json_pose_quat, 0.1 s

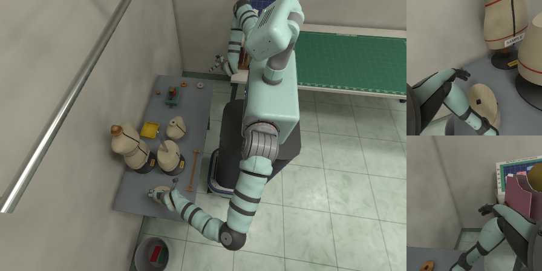R 278 -475 221, 78 -17 -60, -21 -98 0, 81, tips 13 -26 94, 18 104 95, 4 105 95. L 419 353 118, 1 -37 -93, -98 -19 7, 81, tips 13 24 95, 18 -103 95, 3 -103 97. Base. Camera 155 519 1134, 10 -45 -89, -99 -16 -2
{"right": {"position": [0.278, -0.475, 0.221], "rotation": [0.046, 0.890, -0.096, 0.443], "gripper": 0.081, "thumb": [0.013, -0.026, 0.094], "index": [0.018, 0.104, 0.095], "middle": [0.004, 0.105, 0.095]}, "left": {"position": [0.419, 0.353, 0.118], "rotation": [0.143, 0.763, -0.619, 0.121], "gripper": 0.081, "thumb": [0.013, 0.024, 0.095], "index": [0.018, -0.103, 0.095], "middle": [0.003, -0.103, 0.097]}, "base": [0.000, 0.000, 0.000]}

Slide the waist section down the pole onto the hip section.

{"right": {"thumb": [0.012, -0.026, 0.094]}, "left": {"position": [0.417, 0.353, 0.116], "rotation": [0.144, 0.806, -0.555, 0.148], "middle": [0.003, -0.104, 0.096]}}
